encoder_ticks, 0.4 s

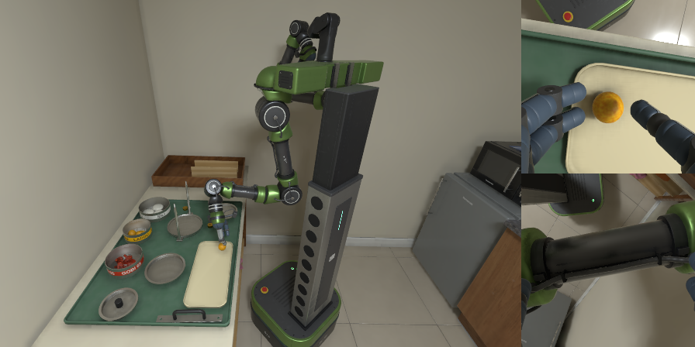R joints -5 80 125 -4 115 2, 276 -197 1513, 0 0 -100, 100 0 0, 126, tips 0 -75 146, 12 74 147, -12 74 147. L joints 58 -21 124 -42 -105 -110, 128 431 897, -12 -17 -98, -79 61 0, 37, tips 0 28 146, 12 -26 147, -12 -26 147. Torso joints 699. Base. Camera -605 895 1697, 65 -59 -48, -66 -75 3
1990,2954,3475,2007,3356,2075,126,0,-75,146,12,74,147,-12,74,147,2704,1807,3458,1566,851,793,37,0,28,146,12,-26,147,-12,-26,147,699,0,0,2048

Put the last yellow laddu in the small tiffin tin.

1990,2954,3475,2007,3355,2075,126,0,-75,146,12,74,147,-12,74,147,2710,1799,3461,1572,867,817,46,0,34,146,12,-32,147,-12,-32,147,699,0,0,2048
